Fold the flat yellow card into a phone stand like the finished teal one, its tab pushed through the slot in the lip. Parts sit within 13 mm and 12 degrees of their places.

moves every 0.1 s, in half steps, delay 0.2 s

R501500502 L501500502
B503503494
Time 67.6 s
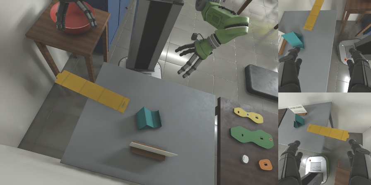C564 R454632387519578440404526503126t518426647i518574647m482574647r482426647e515602436 L575645361447584491510517598126t518574647i518426647m482426647r482574647e610617440

B512512480
B524523462
B533531448
B538535441
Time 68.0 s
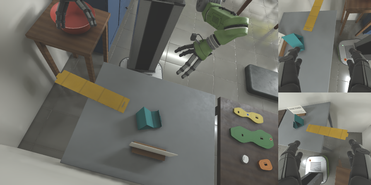C564 R453632390518577439404527506126t518426647i518574647m482574647r482426647e517602435 L573644359447584492514518597126t518574647i518426647m482426647r482574647e611617437

B537535442
R499500496 B531529452
B521520467
B509508485
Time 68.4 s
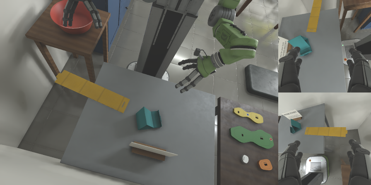C564 R460632390506578438406526523126t518426647i518574647m482574647r482426647e528602427 L573645340446584502530517594126t518574647i518426647m482426647r482574647e621617413

hold
hold
hold
hold
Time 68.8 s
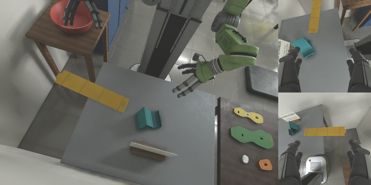C564 R459632392504578437407526527126t518426647i518574647m482574647r482426647e531602423 L570645337446584504534517592126t518574647i518426647m482426647r482574647e624617405

hold
hold
hold
hold
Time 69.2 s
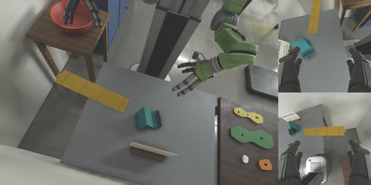C564 R460632392504578437407526526126t518426647i518574647m482574647r482426647e531602424 L571645337446584504534517592126t518574647i518426647m482426647r482574647e623617405

hold
R497504503499496503500t500503500i500498500m500498500r500502500 L495498504498502501500t500497500i500503500m500503500r500497500
R496510499500488506500t500508500i500492500m500492500r500508500 L492500501496506499500t500492500i500509500m500509500r500491500
R490522495500478513500t500512500i500488500m500488500r500512500 L484502497493512498500t500488500i500512500m500512500r500488500
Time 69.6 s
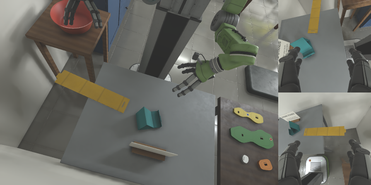C564 R459632392504578437407526526126t518426647i518574647m482574647r482426647e531602423 L570645337446584504534518592126t518574647i518426647m482426647r482574647e624617404

R481532493499470517500t500511500i500489500m500489500r500511500e470530503 L475502495491516499500t500489500i500511500m500511500r500489500e498500492
R475538493497462522500t500508500i500489500m500489500r500511500 L465502495489520499500t500492500i500511500m500511500r500489500
R470540493496456527500t500506500i500489500m500489500r500511500 L459502496487522498500t500494500i500511500m500511500r500489500
R470540493496454527500t500504500i500489500m500489500r500511500 L459500496485522499500t500495500i500511500m500511500r500489500
